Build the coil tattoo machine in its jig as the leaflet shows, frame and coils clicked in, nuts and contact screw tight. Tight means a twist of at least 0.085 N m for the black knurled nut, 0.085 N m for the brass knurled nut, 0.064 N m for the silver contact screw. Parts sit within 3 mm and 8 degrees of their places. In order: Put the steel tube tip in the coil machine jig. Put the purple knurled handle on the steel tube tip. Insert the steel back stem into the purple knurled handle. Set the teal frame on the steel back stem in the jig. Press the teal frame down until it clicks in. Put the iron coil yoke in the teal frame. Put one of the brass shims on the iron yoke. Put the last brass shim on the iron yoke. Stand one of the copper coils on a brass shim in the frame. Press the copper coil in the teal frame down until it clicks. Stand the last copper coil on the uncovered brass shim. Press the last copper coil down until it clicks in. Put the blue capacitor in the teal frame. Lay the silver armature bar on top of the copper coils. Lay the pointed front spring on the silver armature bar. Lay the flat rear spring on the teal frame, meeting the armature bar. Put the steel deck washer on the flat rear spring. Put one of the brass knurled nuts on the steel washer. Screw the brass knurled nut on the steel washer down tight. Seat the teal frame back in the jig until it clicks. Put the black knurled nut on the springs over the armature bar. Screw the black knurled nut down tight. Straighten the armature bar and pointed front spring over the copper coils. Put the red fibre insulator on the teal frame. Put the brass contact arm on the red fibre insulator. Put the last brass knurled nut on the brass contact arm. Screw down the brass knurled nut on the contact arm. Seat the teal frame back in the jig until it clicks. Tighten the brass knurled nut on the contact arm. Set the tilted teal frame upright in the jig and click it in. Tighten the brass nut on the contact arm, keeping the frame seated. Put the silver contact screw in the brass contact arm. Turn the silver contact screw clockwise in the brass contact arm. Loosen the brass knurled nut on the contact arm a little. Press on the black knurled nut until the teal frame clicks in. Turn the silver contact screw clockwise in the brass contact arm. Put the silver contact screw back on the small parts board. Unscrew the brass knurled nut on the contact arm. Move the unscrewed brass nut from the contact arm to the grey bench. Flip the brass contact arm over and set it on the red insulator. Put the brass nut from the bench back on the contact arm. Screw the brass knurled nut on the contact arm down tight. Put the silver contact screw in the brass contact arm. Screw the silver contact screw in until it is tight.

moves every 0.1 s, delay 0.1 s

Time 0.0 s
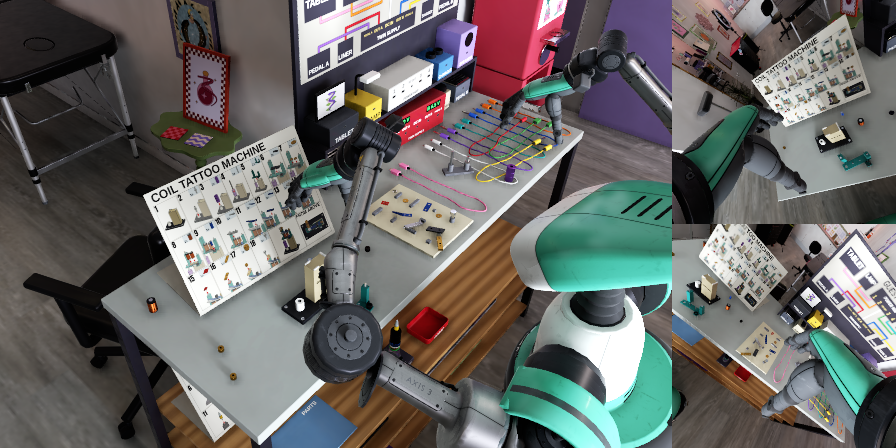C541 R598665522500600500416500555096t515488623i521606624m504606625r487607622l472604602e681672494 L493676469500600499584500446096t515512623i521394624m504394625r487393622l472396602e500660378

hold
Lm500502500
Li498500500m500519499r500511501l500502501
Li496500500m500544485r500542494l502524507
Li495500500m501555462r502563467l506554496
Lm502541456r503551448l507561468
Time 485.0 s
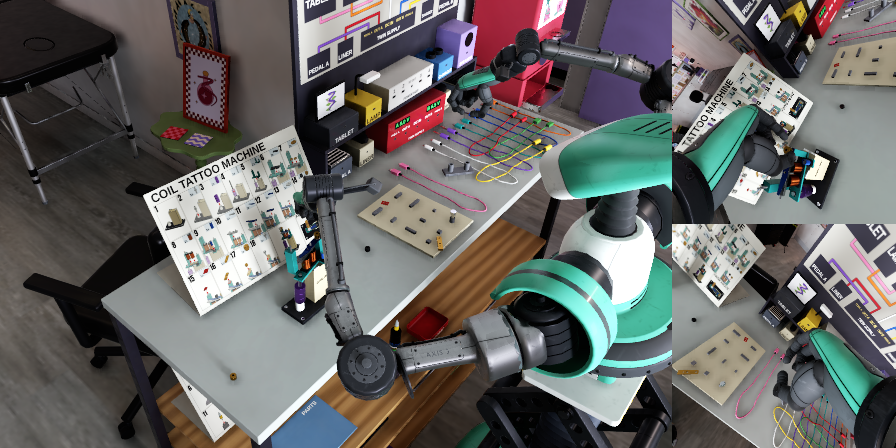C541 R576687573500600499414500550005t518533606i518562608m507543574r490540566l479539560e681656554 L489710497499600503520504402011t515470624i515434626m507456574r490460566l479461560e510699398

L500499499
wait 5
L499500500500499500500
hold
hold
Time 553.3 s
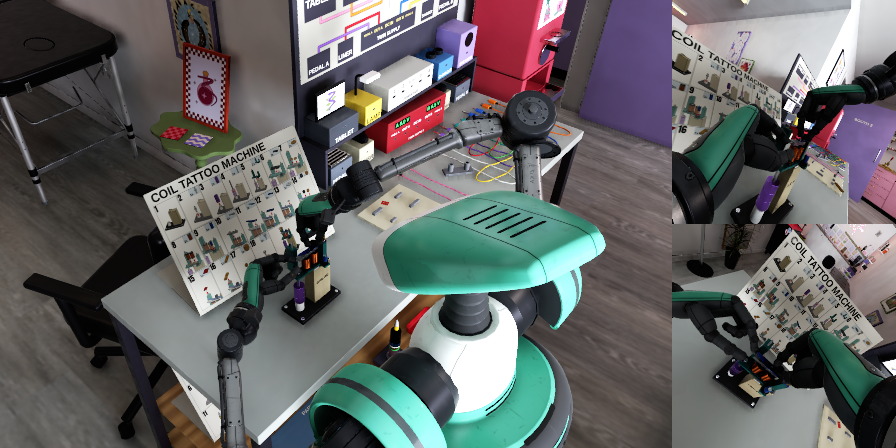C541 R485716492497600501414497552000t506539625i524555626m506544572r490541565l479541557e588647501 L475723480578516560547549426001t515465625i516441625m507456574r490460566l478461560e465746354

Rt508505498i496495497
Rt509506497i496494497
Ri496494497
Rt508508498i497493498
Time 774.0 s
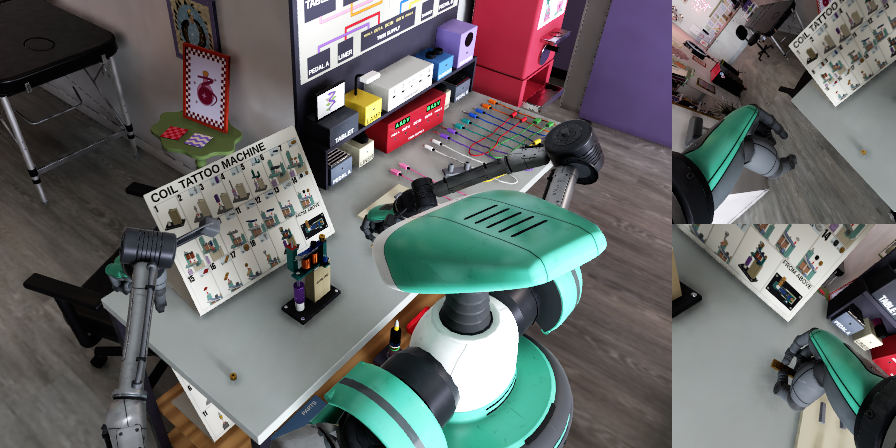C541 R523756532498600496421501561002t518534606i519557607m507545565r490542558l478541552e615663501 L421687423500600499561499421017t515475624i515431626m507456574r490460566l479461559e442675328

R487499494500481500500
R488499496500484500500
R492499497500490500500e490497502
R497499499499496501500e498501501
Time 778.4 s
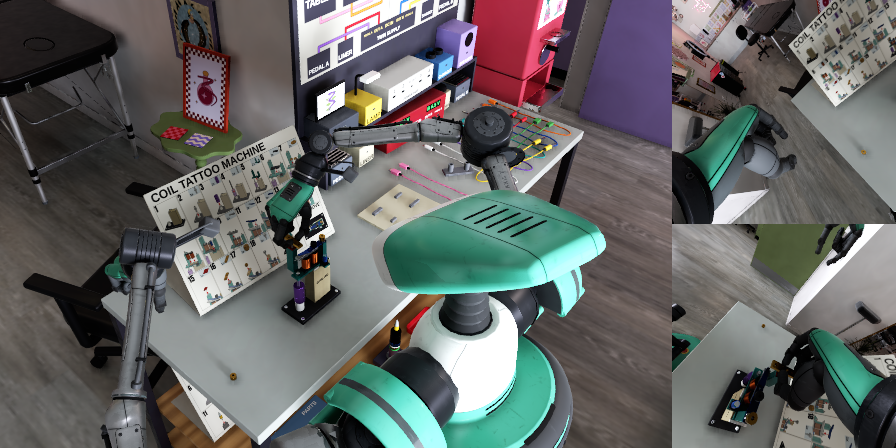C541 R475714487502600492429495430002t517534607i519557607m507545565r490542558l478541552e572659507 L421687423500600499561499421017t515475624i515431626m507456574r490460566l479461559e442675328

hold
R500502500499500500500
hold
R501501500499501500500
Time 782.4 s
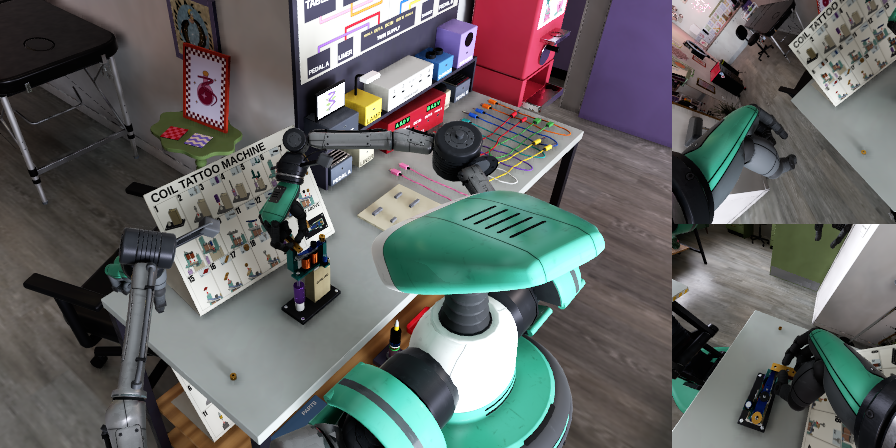C541 R476716486530593478431505428002t517534607i519557608m507545565r490542558l478541552e558667506 L421687423500600499561499421017t515475624i515431626m507456574r490460566l479461559e442676328

Rt500498500
Ri500503500m500499504r500500502l500500502
Rm500500506r500500504l500500503
Rt500501500i499502500m500499507l500499503
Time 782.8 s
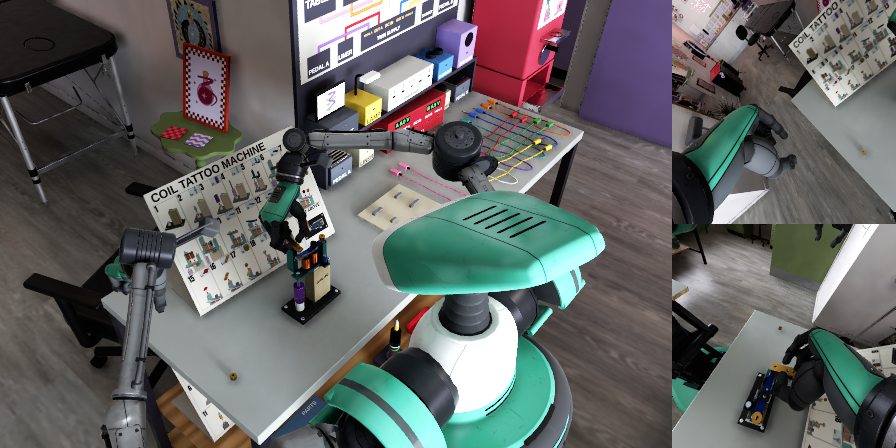C541 R476716486530593478431505428005t517532606i519560607m507544567r490542559l478541553e558668506 L421687423500600499561499421017t515475624i515431626m507456574r490460566l479461559e442676328

Rm500500505r500500503l500500503
Rm500500504
Rr500500502l500500502
R500500500t500498500i500501500r500500502
R500501500
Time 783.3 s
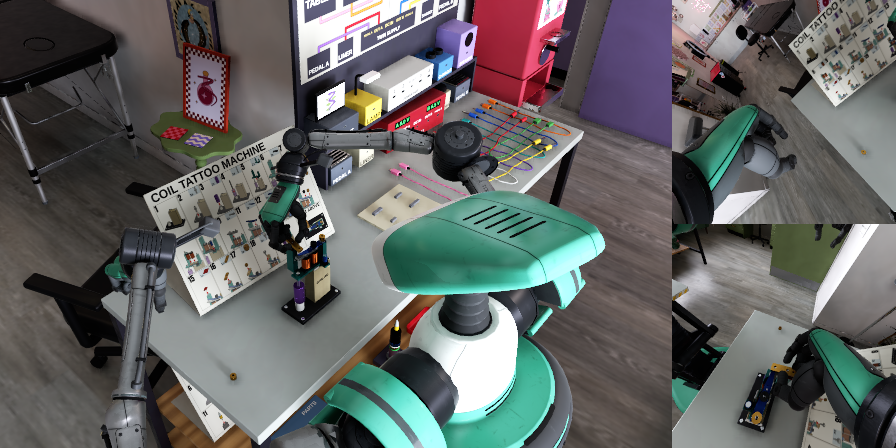C541 R476716486530593478431505428005t517533606i518562608m507544574r490542563l478541557e558667506 L421687423500600499561499421017t515475624i515431626m507456574r490460566l479461559e442676328

R501503501l501500501
R501503501r500499501
R501502501l501499501
hold
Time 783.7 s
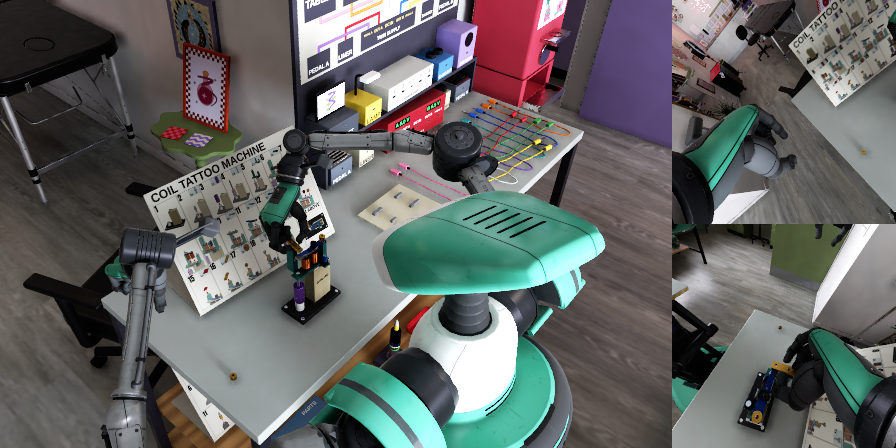C541 R476717486530593478431505428007t517531606i518563608m507544574r490542564l478540558e558668507 L421687423500600499561499421017t515475624i515431626m507456574r490460566l479461559e442676328

Rr500499501
R500500499l500499501
hold
R500499500
R500494500
R500489500
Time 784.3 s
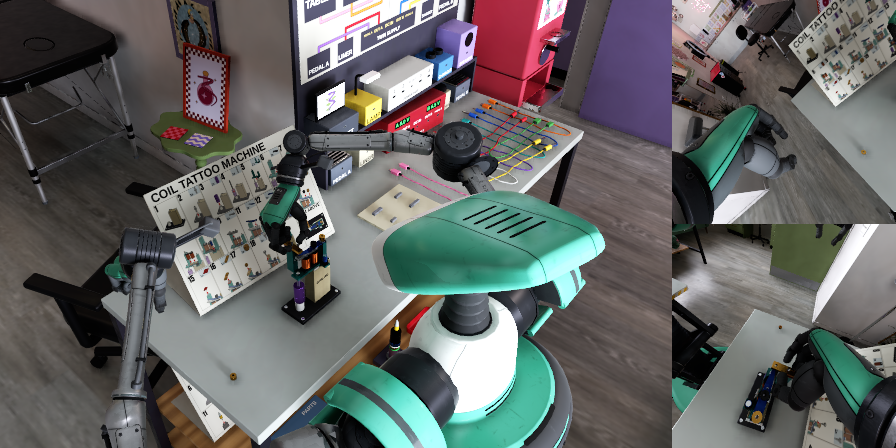C541 R476717486530593478431505428007t517531606i518563608m507544574r490540566l478539560e558668507 L421687423500600499561499421017t515475624i515431626m507456574r490460566l479461559e442676328

R501484501
R501482502500501501500
R502483506503502504500
R504487510506504508500
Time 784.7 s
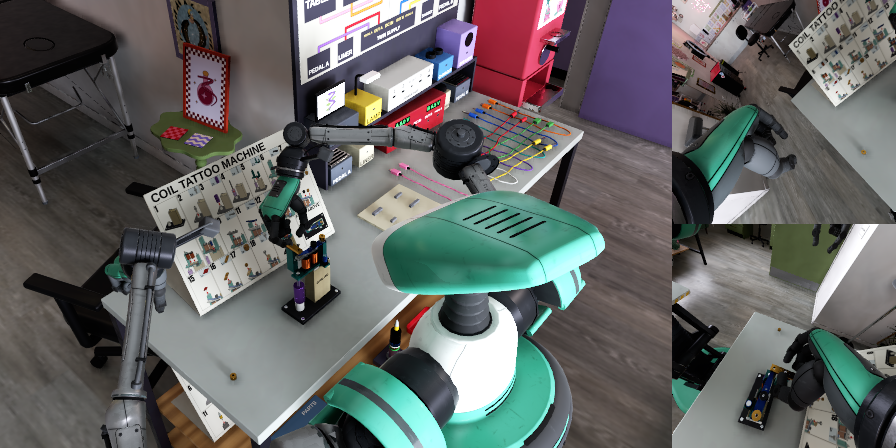C541 R476711487529593478430505429007t517531606i518563608m507544574r490540566l478539560e560665506 L421687423500600499561499421017t515475624i515431626m507456574r490460566l479461559e442676328

R505489514509505510500
R506488516509506511500
R506487517510506512500
R505488517510507511500e528498504
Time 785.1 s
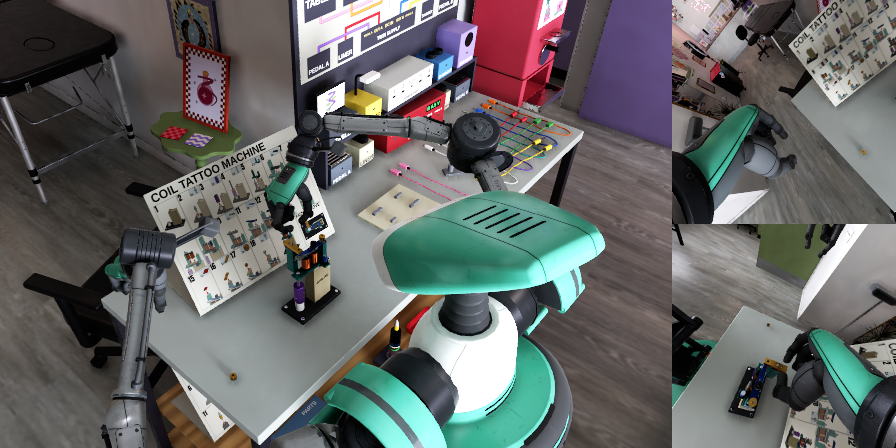C541 R477707492516598487425503434007t517531606i518563608m507544574r490540566l478539560e567663507 L421687423500600499561499421017t515475624i515431626m507456574r490460566l479461559e442676328

R504489514508506510500
R503492511506504508500
R502495506504502505500
hold
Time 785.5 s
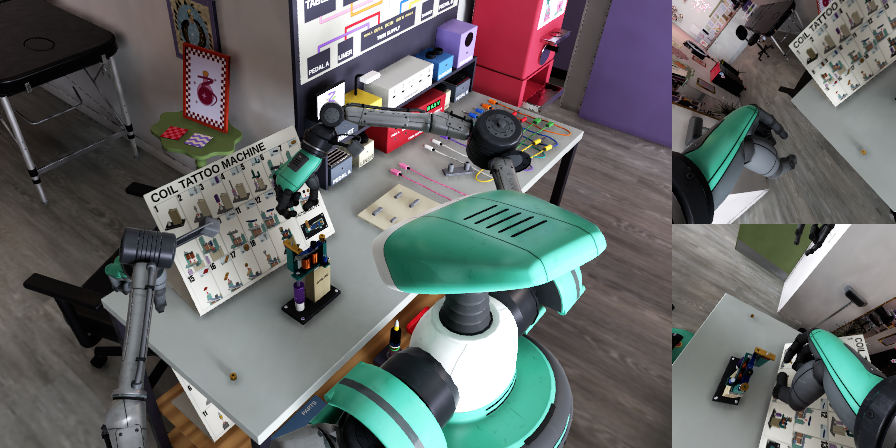C541 R478702499501600498420500440007t517531606i518563608m507544574r490540566l478539560e578662509 L421687423500600499561499421017t515475624i515431626m507456574r490460566l479461559e442675328

hold
R500500500
hold
R502499502500502500500 L503505501500501500500t501498500i500503499
R505497504500506500500 L506514503500504500500t501490498i501512497m500501498r500500499l500500499
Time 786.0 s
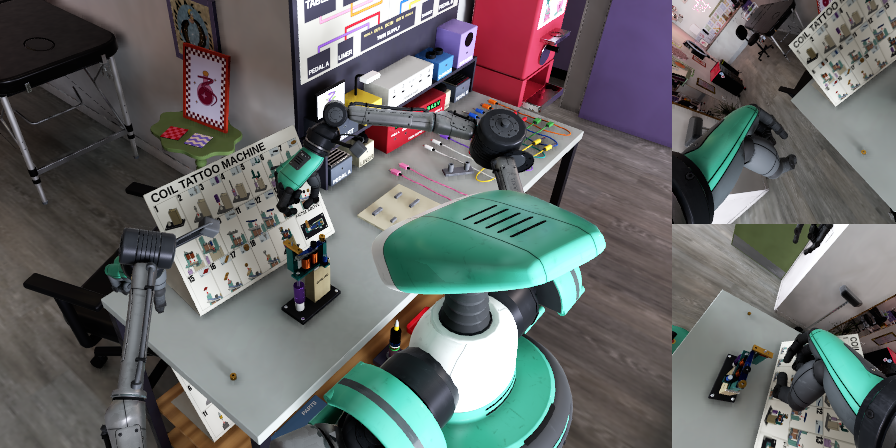C541 R478702499500600499420499441007t517531606i518563608m507544574r490540566l478539560e578662509 L421687423500600499561499421017t515475624i515431626m507456574r490460566l479461559e442675328

R509495506500511500500 L510525505501507500500t500498500i500503500m500501500r500501500l500500501
R513494508500514500500 L513534507501510500500t501490498i501510498m500500499r500500498l500500499
R515493510500516500500 L516540508501511500500t500503501i499495501m500500501r500500501l500500501
R516492511500518500500 L517544509501513500500
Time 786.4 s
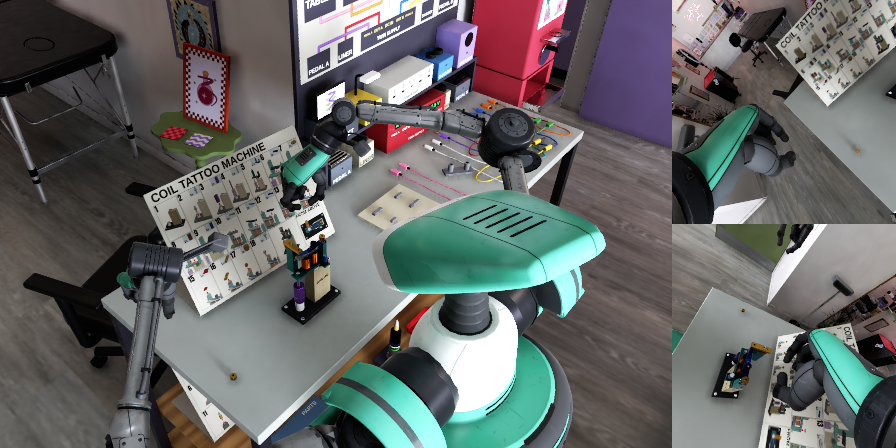C541 R481701502500600499413500451007t517531606i518563608m507544574r490540566l478539560e583661508 L424696425500600499554499416007t515470623i516438625m507457573r490460565l479461559e443679326

R515492511500519500500 L518546509502513500500t499506501r500500501
R516491511500519499500 L518547509501513500500
R516491511500518499500 L518547509501513500500
R516492511500518499500 L518546510502513500500
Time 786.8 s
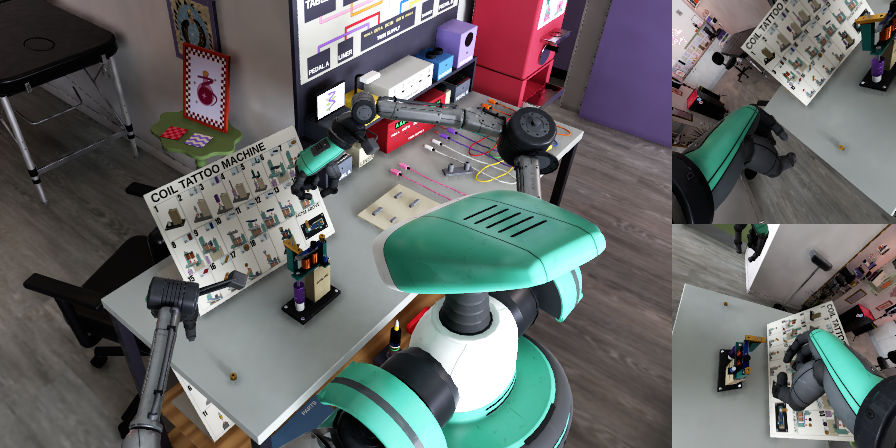C541 R488697507500600499402500478007t517531606i518563608m507544574r490540566l478539560e595660507 L432717429500600500536500407013t515473624i515434625m507457574r490460566l478461560e444685323

R516492511500519500500 L518546510502513501500e500507500
R516492511501519500500 L518546510501513501500
R516492512501518500500 L518545509501513500500
R515492512500518499500 L517544508501512500500
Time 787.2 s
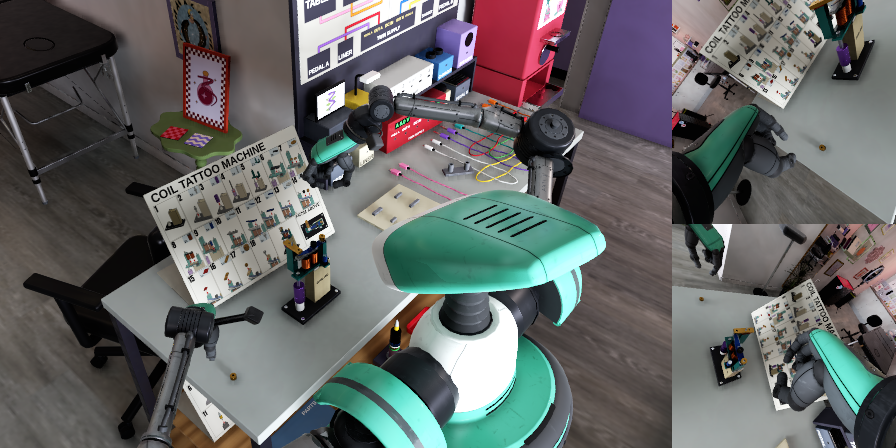C541 R494694510500600499400500501007t517531606i518563608m507544574r490540566l478539560e601660505 L439733432499600502521502402013t515473624i515434625m507457574r490460566l478461560e443687323

R515492511500519499500 L513538507502509500500
R516491511500519499500 L509530504501506500500
R516492511500518500500e511503497 L504519502
R516491511500518500500e509504498 L501509500
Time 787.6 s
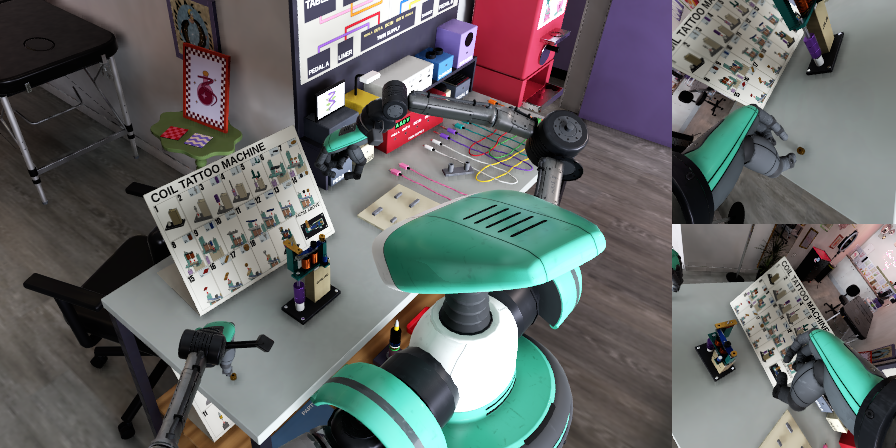C541 R500691515500600499404500527007t517531606i518563608m507544574r490540566l478539560e606660503 L444749435500600503508503400013t515473624i515434625m507457574r490460566l478461560e442691326

R515492510501517499500
R513493509501515499500
R509495506500511499500
R505498503
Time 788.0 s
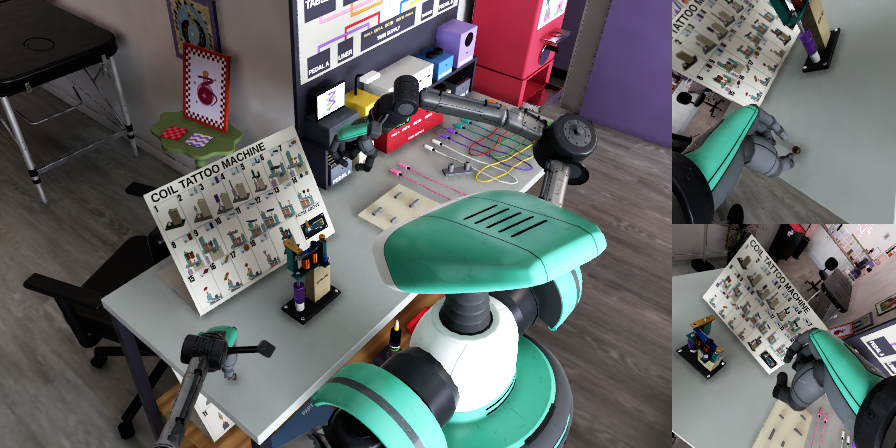C541 R506688519500600499413500549007t517531606i518563608m507544574r490540566l478539560e610661502 L445751435500600503507503400013t515473624i515434625m507457574r490460566l478461560e442692326

hold
R500500500
hold
L500501500
L500507500
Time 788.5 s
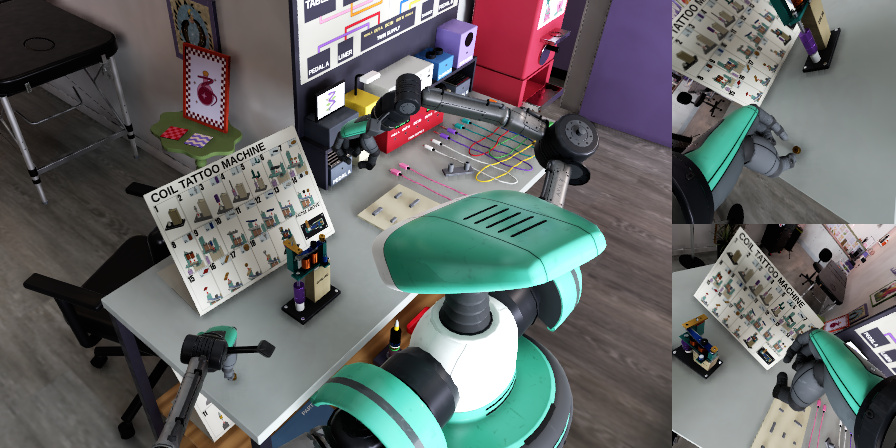C541 R507687520500600499415501553007t517531606i518563608m507544574r490540566l478539560e610661502 L445751435500600503507503400013t515473624i515434625m507457574r490460566l478461560e442692326

L501514500
L501517500
L500515500
L500509500
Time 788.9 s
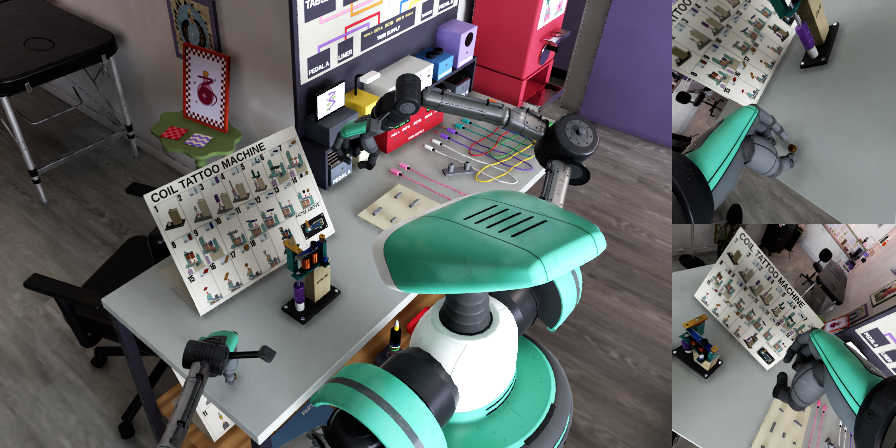C541 R507687520500600499415501553007t517531606i518563608m507544574r490540566l478539560e610660502 L445756435500600503507503400013t515473624i515434625m507457574r490460566l478461560e442693327

hold
hold
Lt500498500i500501500
Lt500496500i500504500
L500500500t500496500
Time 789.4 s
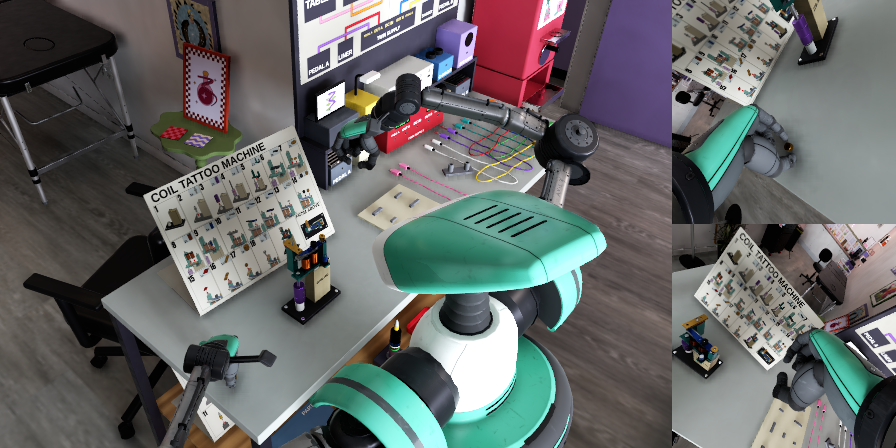C541 R507687520500600499415501553007t517531606i518563608m507544574r490540566l478539560e610660502 L445758435500600503507503400013t515473624i515434625m507457574r490460566l478461560e442694327

Lt500496500i500504500
Lt500497500i500504500
Lt500497500i500504500
Lt500497500i501504500
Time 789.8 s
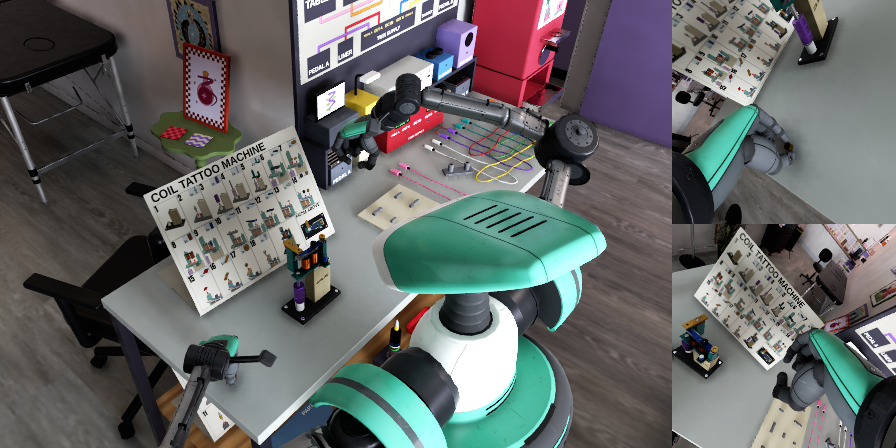C541 R507687520500600499415501553007t517531606i518563608m507544574r490540566l478539560e610660502 L445758435500600503507503400006t515468624i515439625m507457574r490460566l478461560e442694327

Lt500496500i500503500
Lt500498499i500502499
Lt501494498i501506498m500500498r500499498l501500498
Lt501492497i502508497m500500497r500500497
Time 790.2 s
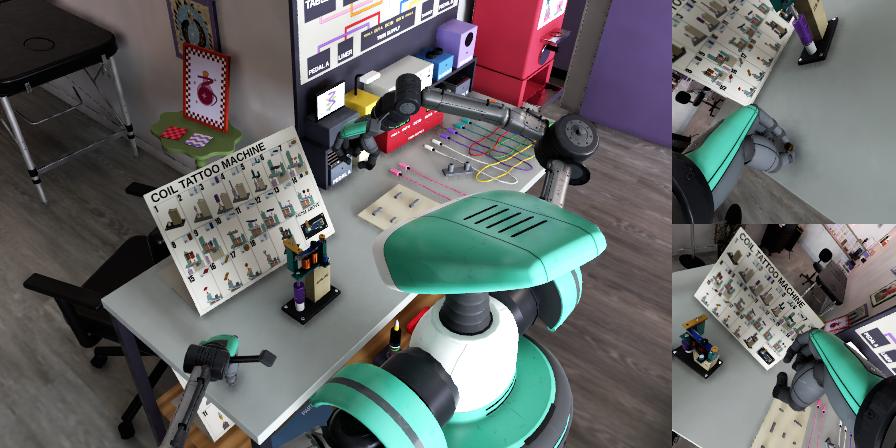C541 R507687520500600499415501553007t517531606i518563608m507544574r490540566l478539560e610660502 L445758435500600503507503400003t515467624i516441625m507457574r490460566l478461560e442694327

Li501508498m500500497r500500497l501500497
Lm500500497r500500497
Lm500500497r500500497l501500498
Lm500500497r500500497l500500498
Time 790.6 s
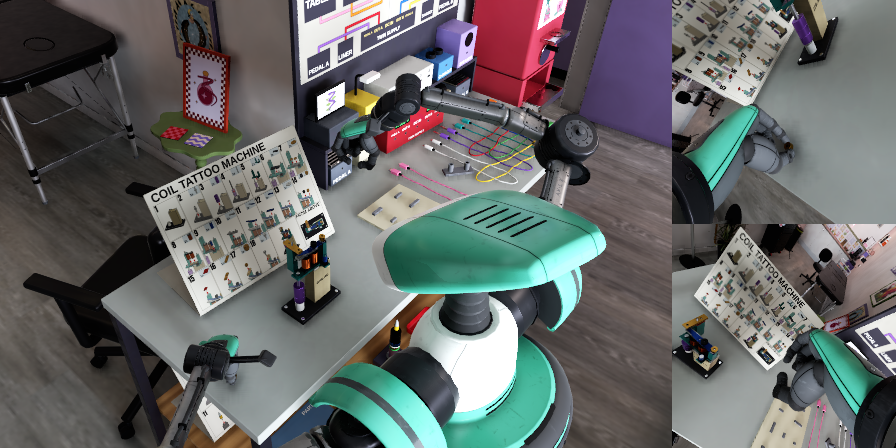C541 R507687520500600499415501553007t517531606i518563608m507544574r490540566l478539560e610660502 L445758435500600503507503400002t515466624i516442625m507457570r490460563l479461557e442694327

hold
L500496500m500500497r500500497l500500498
L500490500
L500484500m500500497r500499497l500499498
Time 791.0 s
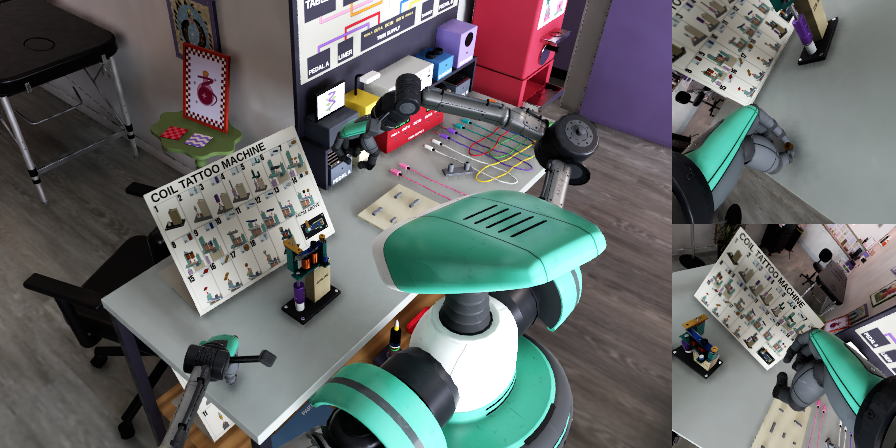C541 R507687520500600499415501553007t517531606i518563608m507544574r490540566l478539560e610660502 L445758435500600503507503400002t515466624i516442625m507456567r490460560l479461554e442694327

L500481500
L500483500i501508497m500499498l500499498
hold
Lm500499498r499499499l500499499
